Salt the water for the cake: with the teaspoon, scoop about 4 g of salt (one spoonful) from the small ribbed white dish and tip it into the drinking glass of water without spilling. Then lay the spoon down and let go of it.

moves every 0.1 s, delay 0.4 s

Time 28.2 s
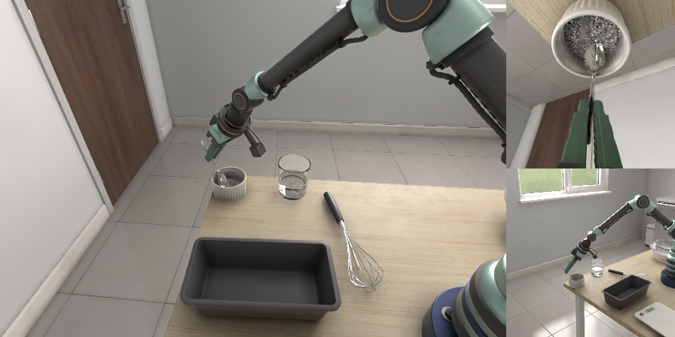C537 R466602401462586535432500427006

R506508494491500490500
R506506493493500493500
R506504494495500495500
R505502495497500496500
R504500497498500497500
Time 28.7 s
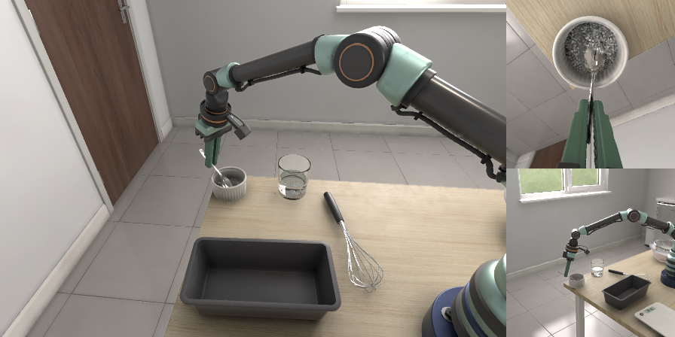C537 R468608399485598514432500427006

R501497499498500497500
R500492500498500497500
R499486501499500499500
R498482503
R496481506502501502500
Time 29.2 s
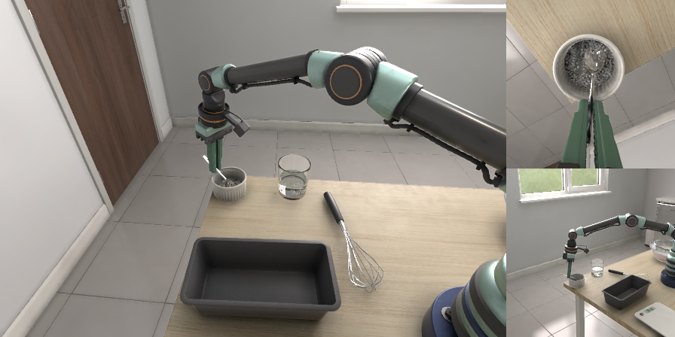C537 R470608397492599507432500427006

R495483507503501504500
R496486507503500504500
R498491504502500502500
R499495502
hold
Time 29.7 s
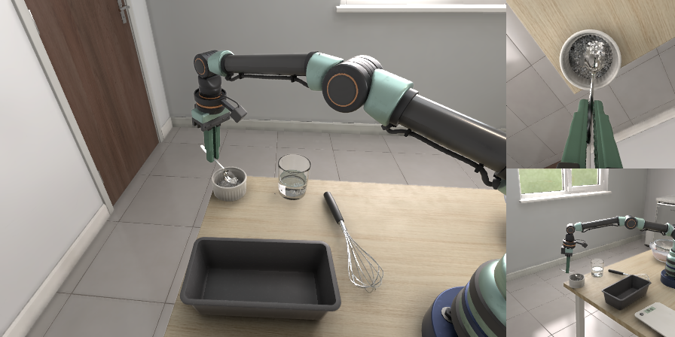C537 R468599399491599509432500427006

hold
hold
R500499500
R501495500
R503491501
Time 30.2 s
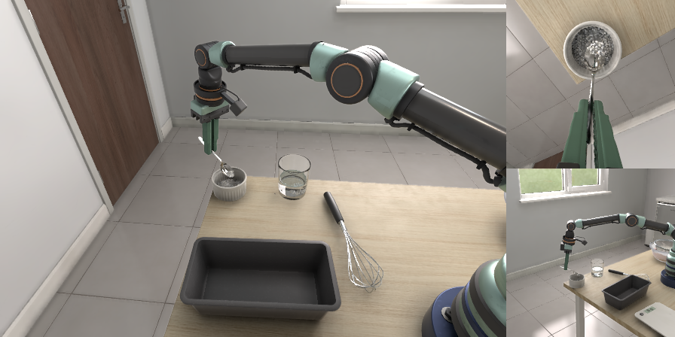C537 R468597400489599510432500427006

R510487503498502498500
R519485506497504497500
R531487508495505495500
R539490509493506493500
R543493508492507493500
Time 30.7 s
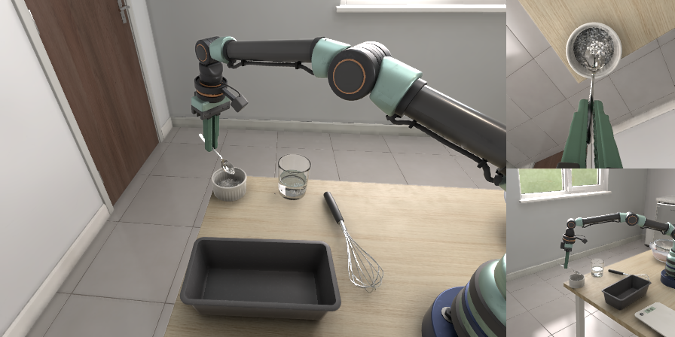C537 R470593401490599510431500428006

R543494506493507494500
R542493504494507495500
R537493502496506497500
R527492500502505501500
R516492498507503505500
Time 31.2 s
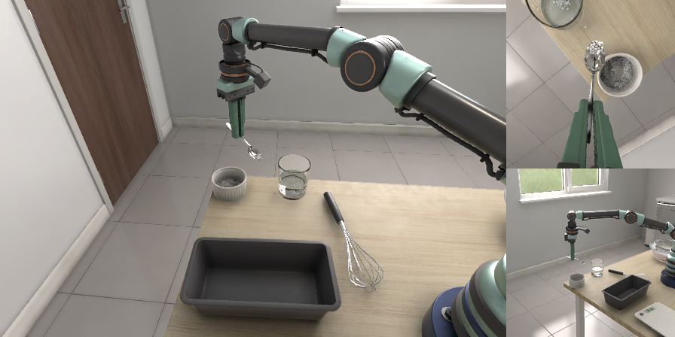C537 R493587406502600497422500438006

R512493497509502506500
R511494496512501508500
R510493495514501510500
R510492493515501510500
R510493491517501512500
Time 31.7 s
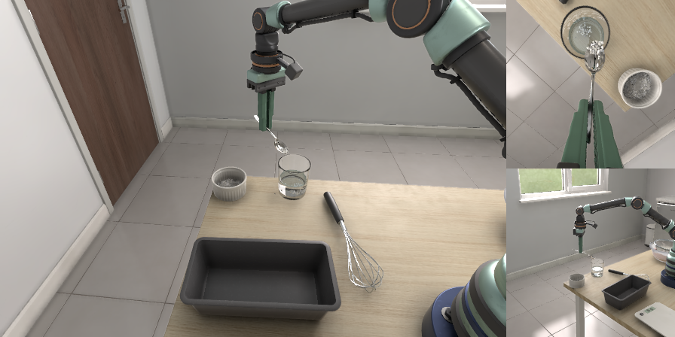C537 R504584406497600504418500443006

R510493489519500513500
R509494488520500513500
R509495487520500513500
R509497486519500513500
R509498487518500512500
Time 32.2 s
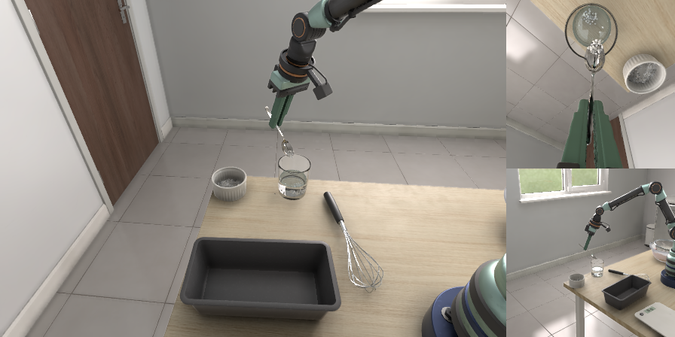C537 R509579402476590536417500444006

R507499489514500509500
R505499493509500505500
R502500497504500502500
hold
hold
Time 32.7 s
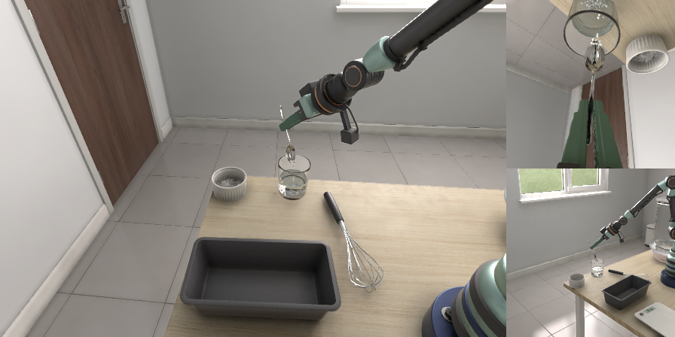C537 R514577395458565563417500444006

R500500500500500500500
hold
hold
R498497502498500499500
R496493504496500497500
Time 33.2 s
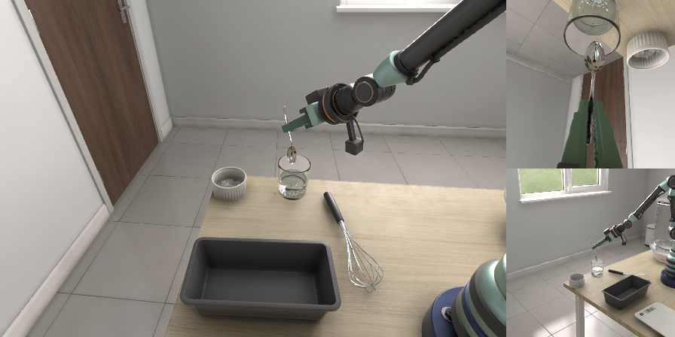C537 R515578394456562565417500444006

R491491502495495492500
R483491497497487485500
R476496490502478481500
R472502481507470479500
R472506474510466479500
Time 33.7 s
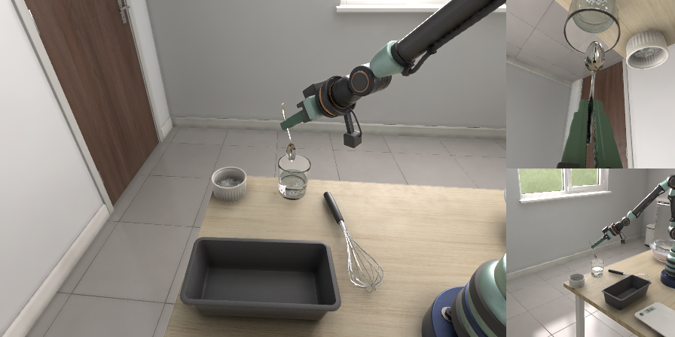C537 R512575395458568561419502442006

R475509471511465480500
R478511469512464481500
R481512466512463481500
R485513465513463481500
R489514465513463482500
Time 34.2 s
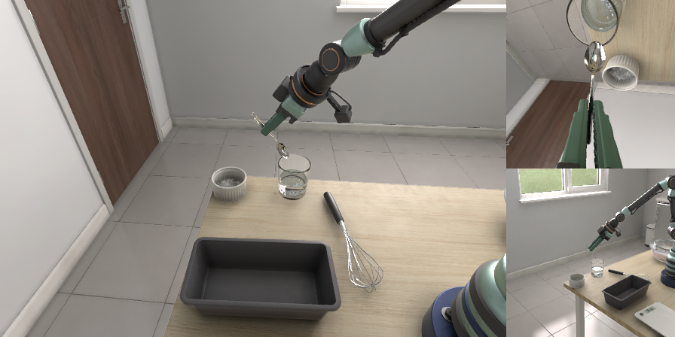C537 R498577383457578546476539411006

R493513467513463483500
R498513470513464483500
R501514472513464483500
R504513475512465484500
R506512479512465485500
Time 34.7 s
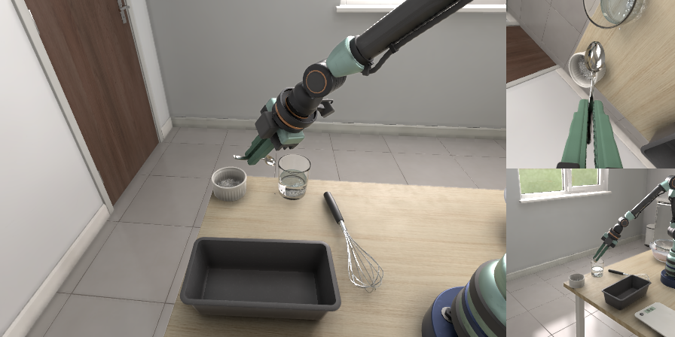C537 R492583367456582536545555429006

R508513483512465485500
R510517487512465485500
R512523490512464485500
R514530495512464485500
R514535500511464485500
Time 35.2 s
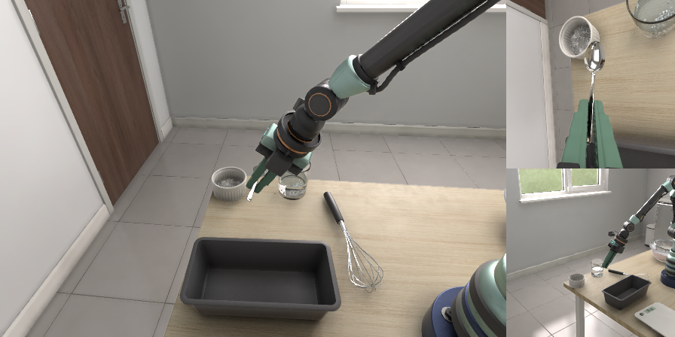C537 R496592353461588527591541497006

R512538503511467488500
R509537505510474492500
R506531504507484497500
R503523502505492500500
R502516500503497501500
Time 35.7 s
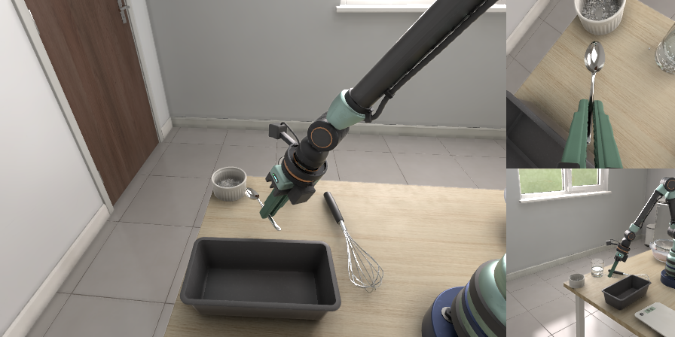C537 R502608352468592524581514557006

R500509500501500501520
R499504500
R500501500
hold
hold
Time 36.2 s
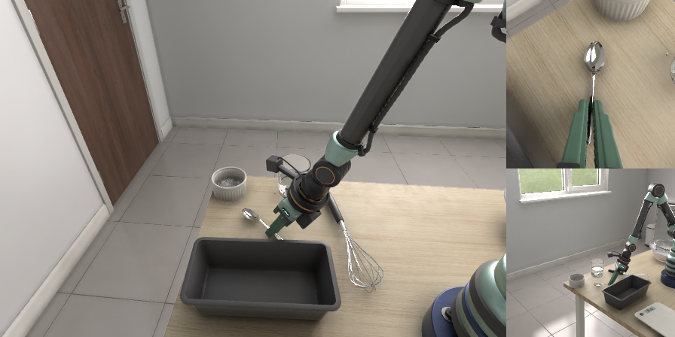C537 R504621353466590526571507570007

hold
R500493500
R499484500
R500472500501500501500
R500462500501500502510
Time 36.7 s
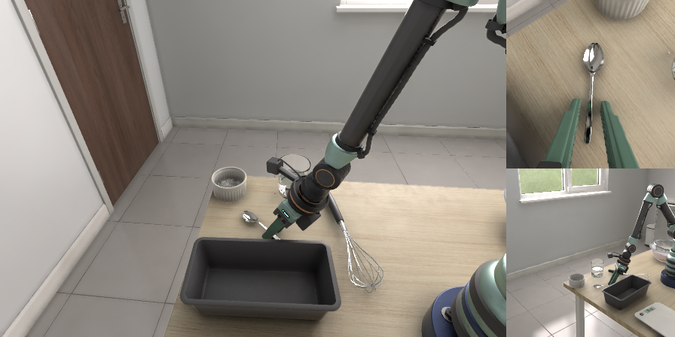C537 R504620353466590526571507570026

R500454500502500503500
R500451500503500504537
R499454500504500504500
R499459500503500504517
R500470500503500503500
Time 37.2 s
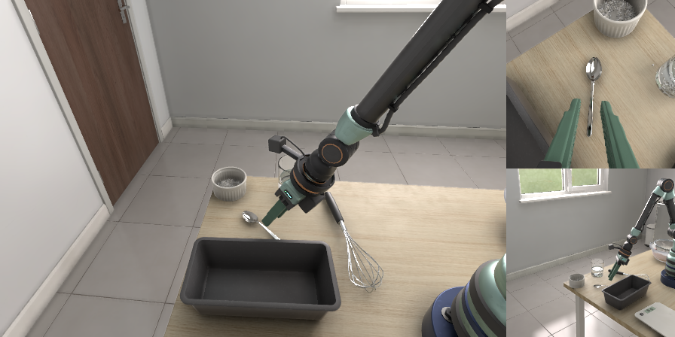C537 R504603353463588528571507570036

R500482501502500502500
R499492501
hold
R500500500
hold
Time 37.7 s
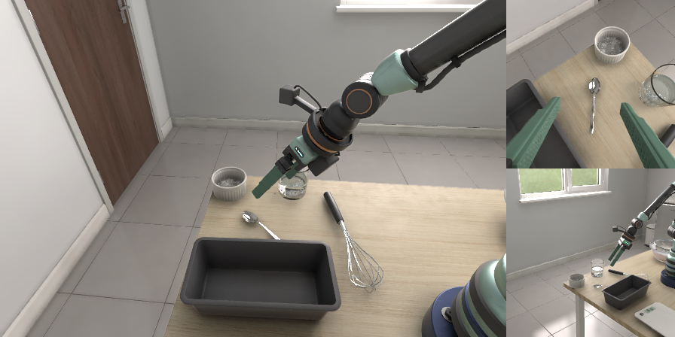C537 R504584353457584533570508571080

hold
hold
hold
hold
hold
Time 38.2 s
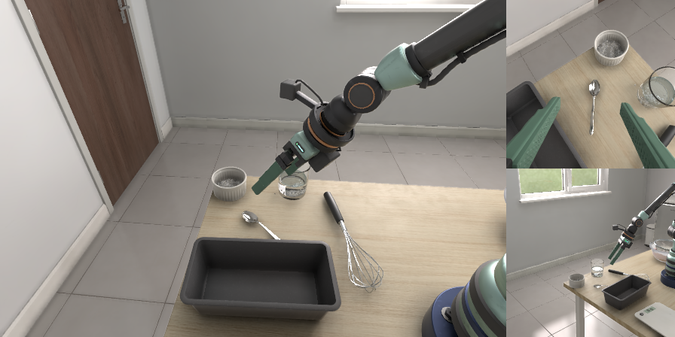C537 R504583353457584533570508571080

hold
hold
hold
hold
hold
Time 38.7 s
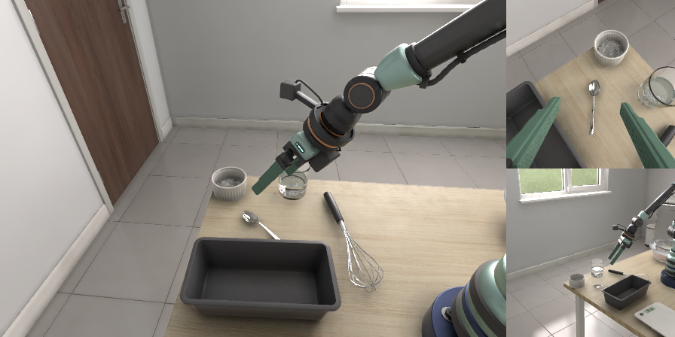C537 R504583353457584533570508571080

hold
hold
hold
hold
hold
